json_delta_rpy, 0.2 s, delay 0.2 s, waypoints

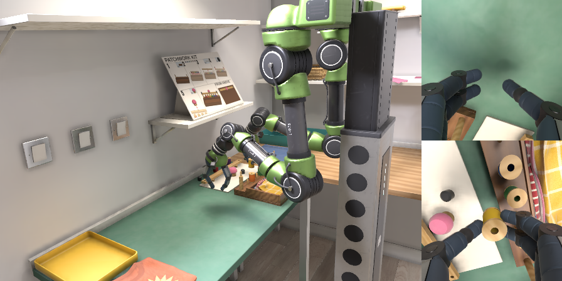R 438 -163 107, -2 0 -100, -98 21 2, 20, tips 0 -18 144, 12 19 146, -12 18 146. L 399 174 113, 1 0 -100, 94 35 1, 27, tips 0 23 146, 12 -21 147, -12 -22 147. Base. Camera -361 1193 670, 58 -76 -28, -80 -59 -6

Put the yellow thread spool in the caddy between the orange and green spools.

{"right": {"position": {"x": -36.3, "y": 25.3, "z": -3.9}, "rotation": {"roll": 0.4, "pitch": 3.3, "yaw": 3.5}, "grip": 0.05, "thumb": {"thumb_x": 0.0, "thumb_y": 9.6, "thumb_z": -3.6}, "index": {"index_x": 0.0, "index_y": -9.0, "index_z": -2.9}, "middle": {"middle_x": 0.0, "middle_y": -9.0, "middle_z": -3.0}}, "left": {"position": {"x": -0.2, "y": 0.2, "z": 0.0}, "grip": 0.21, "thumb": {"thumb_x": 0.0, "thumb_y": 0.7, "thumb_z": -0.1}, "index": {"index_x": 0.0, "index_y": 0.3, "index_z": -0.1}, "middle": {"middle_x": 0.0, "middle_y": -0.3, "middle_z": 0.0}}, "base": {"forward": -0.6, "left": -0.3, "turn_left": 0.0}}
